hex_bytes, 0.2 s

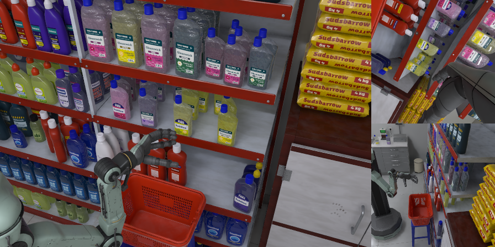R -50 934 963, 98 15 9, -9 0 100, 110, tips 19 -9 149, 27 117 151, 5 122 150, -16 122 145. Base. Camera 2247, 0 64 77, 100 0 0

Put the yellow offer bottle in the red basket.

8008008008008008000C68008008008008008008008008008008008009EB81592D
